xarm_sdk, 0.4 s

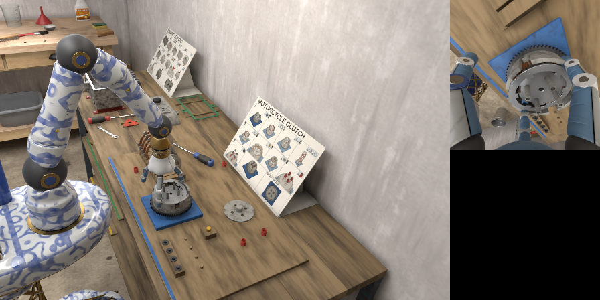R 400 -29 85, 1 -1 -100, 40 -92 1, 135, tips 0 -88 143, 62 33 149, -60 34 149. Base. Camera -36 -923 919, 51 66 -56, 82 -57 7
arm.set_servo_cartesian([399.8, -29.2, 84.8, 179.3, -0.2, 23.6])
arm.set_gripper_position(809)
arm.move_thumb(0.0, -87.7, 143.0)
arm.move_index(62.1, 33.5, 149.1)
arm.move_middle(-59.8, 34.0, 149.3)
base.move(0.0, 0.0, 0.0)

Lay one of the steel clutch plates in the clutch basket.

arm.set_servo_cartesian([401.6, -30.4, 85.5, 179.5, -0.2, 23.1])
arm.set_gripper_position(722)
arm.move_thumb(0.0, -88.5, 143.1)
arm.move_index(57.6, 32.2, 149.5)
arm.move_middle(-55.6, 33.4, 150.1)
base.move(-0.1, 0.0, 0.0)
